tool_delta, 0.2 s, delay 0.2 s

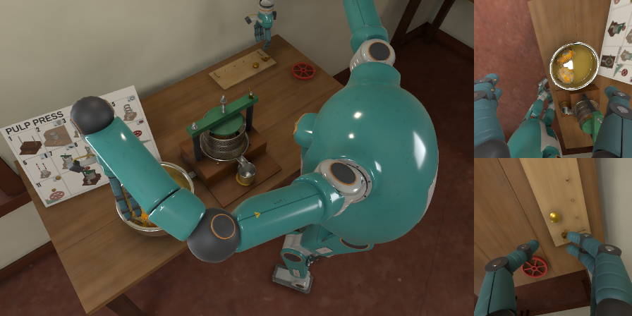R 128 956 1245, 0 100 -1, -33 1 94, 44, tips 0 -31 146, 12 30 147, -12 30 147. L -248 712 408, 0 100 0, -38 0 93, 126, tips 0 88 137, 12 -87 139, -12 -87 139. Base. Camera 1104, 2 83 56, 100 -2 0

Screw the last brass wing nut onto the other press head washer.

R463531550499500512501t500499500i500500500m500500500 L500500500t500499501i500501500m500501500 B500500500
